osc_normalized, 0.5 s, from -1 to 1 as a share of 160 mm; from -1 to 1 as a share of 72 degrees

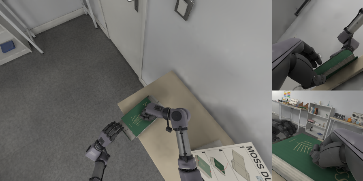R 346 -66 21, -10 51 -86, 68 66 31, 0, tips 34 65 101, 22 42 64, 5 40 64, -11 38 59, -27 36 54. L 298 66 14, 54 -83 -12, -7 11 -99, 26, tips 15 -26 125, 22 -67 126, 5 -67 125, -13 -68 122, -32 -68 110. Base. Head -8 69. Camera 216 -8 792, 36 -5 -93, -14 -99 0

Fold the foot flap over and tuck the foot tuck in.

[0.000, 0.000, 0.000, 0.000, 0.000, 0.000, 1.00, 0.000, 0.000, 0.000, 0.000, 0.000, 0.000, 0.000, 0.000, 0.000, 0.000, 0.000, 0.000, -0.001, -0.007, 0.005, 0.029, -0.044, 0.115, -0.002, -0.001, -0.004, 0.47, 0.000, 0.000, 0.000, 0.000, 0.000, 0.000, 0.000, 0.000, 0.000, 0.000, 0.000, 0.000, 0.000, 0.000, 0.000, 0.000, 0.000, 0.000, 0.000, 0.000]
